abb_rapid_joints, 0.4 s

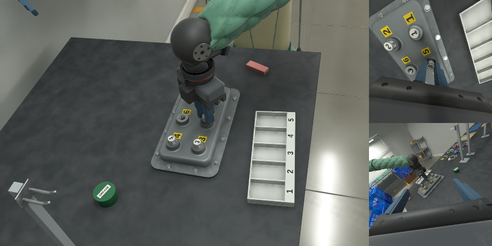R joints 18 24 2 103 -96 70 -34, 814 -271 286, 47 84 -27, 80 -54 -27, 110. L joints 73 26 -96 69 -101 72 -166, 918 124 64, 1 0 -100, 54 84 0, 19. Torso joints 836. Camera 1468 387 718, -58 -34 -74, -35 92 -15
T_ROB_R: MoveAbsJ [17.7,24.0,1.6,103.1,-96.1,70.5,-33.7], vmax, fine, tool0;
T_ROB_R: g_MoveTo 110.0;
T_ROB_L: MoveAbsJ [73.3,25.5,-96.0,69.5,-100.5,72.0,-166.4], vmax, fine, tool0;
T_ROB_L: g_MoveTo 18.5;
Set_torso [835.5];

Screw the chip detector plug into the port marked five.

T_ROB_L: MoveAbsJ [73.4,25.5,-96.0,69.4,-100.5,72.1,-166.9], vmax, fine, tool0;
T_ROB_L: g_MoveTo 33.5;
